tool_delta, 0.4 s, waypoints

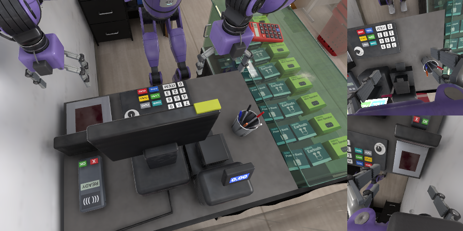R -343 536 377, 0 100 0, -97 0 -24, 128. L 168 508 426, -1 100 -1, 96 2 29, 128. Camera 819, 3 90 43, 100 -3 0

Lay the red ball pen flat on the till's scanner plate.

R500500500500500500501 L486536514512499464476
